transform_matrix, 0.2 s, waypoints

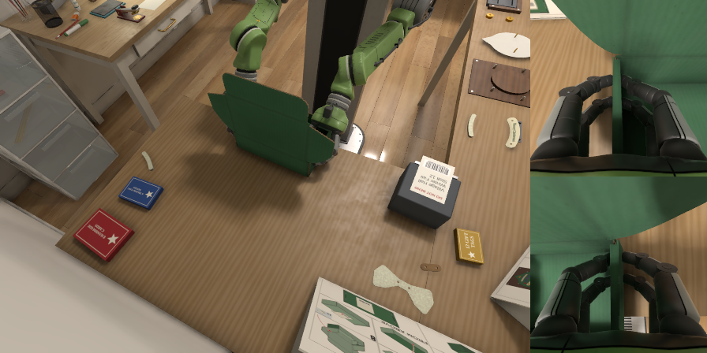R 509 -113 834, 49 7 -87, -5 -99 -11, 4, tips 18 -9 144, 18 11 143, -18 12 143, -18 -8 141. L 520 113 840, 81 -8 -59, -10 -100 0, 3, tips 18 6 145, 18 -13 144, -18 -12 145, -18 7 143. Base. Camera 946 219 1463, -45 -27 -85, -44 90 -6
right matrix: 0.870 -0.049 0.491 0.509 -0.095 -0.993 0.069 -0.113 0.484 -0.106 -0.869 0.834; gripper: 0.004; thumb: 0.018 -0.009 0.144; index: 0.018 0.011 0.143; middle: -0.018 0.012 0.143; ring: -0.018 -0.008 0.141
left matrix: 0.585 -0.098 0.805 0.520 -0.061 -0.995 -0.076 0.113 0.809 -0.004 -0.588 0.840; gripper: 0.003; thumb: 0.018 0.006 0.145; index: 0.018 -0.013 0.144; middle: -0.018 -0.012 0.145; ring: -0.018 0.007 0.143
base: 0.000 0.000 0.000

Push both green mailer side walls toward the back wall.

right matrix: 0.869 -0.054 0.491 0.509 -0.103 -0.992 0.072 -0.111 0.484 -0.113 -0.868 0.834; gripper: 0.000; thumb: 0.018 0.006 0.136; index: 0.018 -0.007 0.134; middle: -0.018 -0.012 0.130; ring: -0.018 0.006 0.133
left matrix: 0.573 -0.091 0.815 0.519 -0.054 -0.996 -0.073 0.114 0.818 -0.002 -0.575 0.836; gripper: 0.000; thumb: 0.018 -0.013 0.133; index: 0.018 0.012 0.130; middle: -0.018 0.018 0.128; ring: -0.018 -0.014 0.130
